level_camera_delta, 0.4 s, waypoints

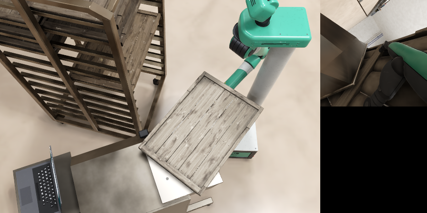R 244 1741 709, -72 -40 -56, 60 6 -80, 119, tips 22 -44 130, 30 160 130, 7 161 131. Camera 2758, -3 90 43, 100 4 0

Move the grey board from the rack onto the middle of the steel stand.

R498482497500500500499t498499499i500500500m498500500
